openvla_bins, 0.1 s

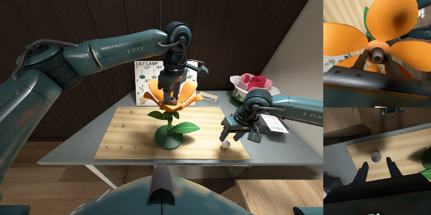R 296 135 473, 0 74 67, -100 2 -2, 52. L 37 -25 416, -1 74 67, -58 54 -61, 51. Base. Head 0 42. Camera 513, 0 -74 -67

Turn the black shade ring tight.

128 128 128 128 128 128 120 128 129 127 128 93 97 119 128 128 128 128 128
